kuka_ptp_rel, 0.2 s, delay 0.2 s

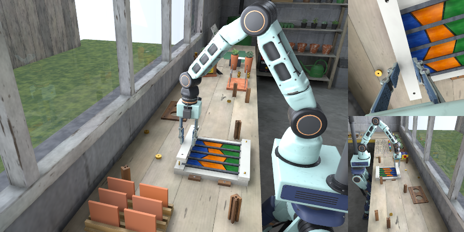R joints 0 27 -19 115 14 40 62, 451 -120 97, 1 0 -100, -100 0 -1, 39. Torso joints 384. Base. Camera 246 888 708, 23 -87 -43, -96 -26 1

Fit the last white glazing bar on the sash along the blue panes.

PTP_REL {A1 0.05, A2 0.62, A3 0.14, A4 -0.60, A5 0.17, A6 0.01, A7 0.04}
GRIP(30.3)
